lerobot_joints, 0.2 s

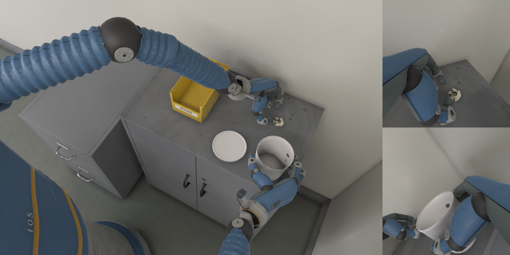R joints 69 21 79 70 -36 20 17, 889 82 79, 26 90 -34, 96 -28 0, 110, tips 29 3 198, 37 139 200, 7 139 199, -22 137 194. L joints 104 3 1 62 25 5 20, 980 279 41, 29 -40 -87, -79 -62 2, 28, tips 30 -37 180, 30 -112 178, 11 -70 119, -18 -65 106. Torso joints 402. Camera 512 -281 1118, 11 48 -87, 96 -26 -3
{"right_j1.pos": 68.8, "right_j2.pos": 21.0, "right_j3.pos": 78.6, "right_j4.pos": 69.8, "right_j5.pos": -36.4, "right_j6.pos": 19.5, "right_j7.pos": 17.0, "right_grip.pos": 72, "right_thumb_x.pos": 28.5, "right_thumb_y.pos": 3.0, "right_thumb_z.pos": 198.3, "right_index_x.pos": 36.6, "right_index_y.pos": 138.6, "right_index_z.pos": 199.6, "right_middle_x.pos": 7.2, "right_middle_y.pos": 139.4, "right_middle_z.pos": 199.3, "right_ring_x.pos": -22.3, "right_ring_y.pos": 136.5, "right_ring_z.pos": 193.8, "left_j1.pos": 103.8, "left_j2.pos": 2.9, "left_j3.pos": 0.5, "left_j4.pos": 62.4, "left_j5.pos": 24.8, "left_j6.pos": 4.8, "left_j7.pos": 19.7, "left_grip.pos": 18, "left_thumb_x.pos": 29.5, "left_thumb_y.pos": -37.3, "left_thumb_z.pos": 179.5, "left_index_x.pos": 30.2, "left_index_y.pos": -112.0, "left_index_z.pos": 178.2, "left_middle_x.pos": 11.0, "left_middle_y.pos": -70.3, "left_middle_z.pos": 119.3, "left_ring_x.pos": -18.5, "left_ring_y.pos": -64.7, "left_ring_z.pos": 106.4, "t1.pos": 401.6}

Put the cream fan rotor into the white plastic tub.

{"right_j1.pos": 68.8, "right_j2.pos": 21.0, "right_j3.pos": 78.6, "right_j4.pos": 69.8, "right_j5.pos": -36.4, "right_j6.pos": 19.6, "right_j7.pos": 16.9, "right_grip.pos": 62, "right_thumb_x.pos": 28.1, "right_thumb_y.pos": 32.6, "right_thumb_z.pos": 198.3, "right_index_x.pos": 36.9, "right_index_y.pos": 122.9, "right_index_z.pos": 198.9, "right_middle_x.pos": 7.7, "right_middle_y.pos": 131.4, "right_middle_z.pos": 198.3, "right_ring_x.pos": -21.8, "right_ring_y.pos": 132.9, "right_ring_z.pos": 193.6, "left_j1.pos": 103.4, "left_j2.pos": 0.3, "left_j3.pos": -3.2, "left_j4.pos": 62.3, "left_j5.pos": 27.4, "left_j6.pos": 5.3, "left_j7.pos": 21.6, "left_grip.pos": 18, "left_thumb_x.pos": 29.2, "left_thumb_y.pos": -37.4, "left_thumb_z.pos": 178.6, "left_index_x.pos": 30.2, "left_index_y.pos": -110.8, "left_index_z.pos": 179.0, "left_middle_x.pos": 11.0, "left_middle_y.pos": -70.3, "left_middle_z.pos": 119.5, "left_ring_x.pos": -18.5, "left_ring_y.pos": -64.7, "left_ring_z.pos": 106.6, "t1.pos": 401.6}
